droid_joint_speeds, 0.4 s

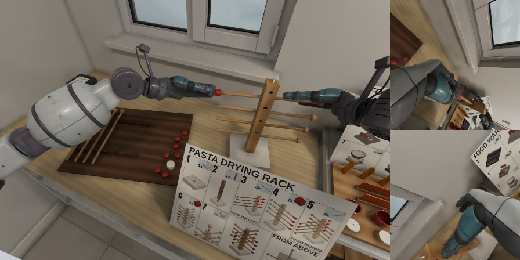R joints 102 64 -90 123 37 -45 157, 735 -151 316, 43 82 -38, 68 -57 -46, 119, tips 21 -14 152, 30 130 153, 6 121 157. L joints 50 54 -30 116 83 -43 106, 692 126 312, 11 -99 0, -71 -8 70, 0, tips 22 -54 152, 33 -63 154, 10 -60 152. Torso joints 483. Base. Head 17 48. Camera 190 23 685, 64 19 -74, 29 -96 0

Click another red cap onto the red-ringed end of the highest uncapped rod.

[-0.01, 0.01, 0.00, 0.00, 0.00, 0.01, -0.01, 0.00, 0.000, 0.000, 0.000, 0.000, 0.000, 0.000, -0.002, 0.015, -0.004, 0.00, 0.00, 0.00, 0.00, 0.00, 0.00, -0.01, 1.00, 0.000, -0.001, -0.001, 0.001, 0.000, 0.000, 0.000, 0.000, 0.000, 0.000, 0.000, 0.000, 0.000, 0.00, 0.00]
